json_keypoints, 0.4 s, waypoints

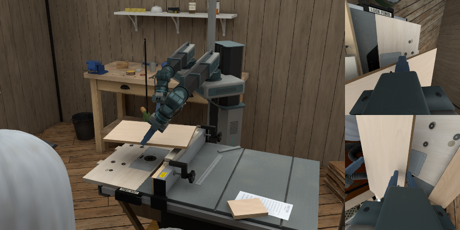R 532 518 155, 33 47 -82, -49 -66 -57, 23. L 670 721 152, 47 -31 -83, 67 -48 56, 0. Camera 1074 2027 799, -36 -86 -36, -92 38 0
{"right": {"points": [492.4, 461.4, 252.8, 542.6, 532.2, 167.1, 521.4, 503.5, 142.1]}, "left": {"points": [613.9, 757.6, 250.8, 677.0, 715.7, 157.3, 663.6, 725.4, 146.0]}}

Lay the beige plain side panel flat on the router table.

{"right": {"points": [548.8, 462.2, 255.2, 608.8, 527.3, 171.8, 586.8, 504.2, 147.6]}, "left": {"points": [700.0, 729.4, 251.0, 755.4, 676.2, 158.2, 742.3, 688.3, 145.9]}}
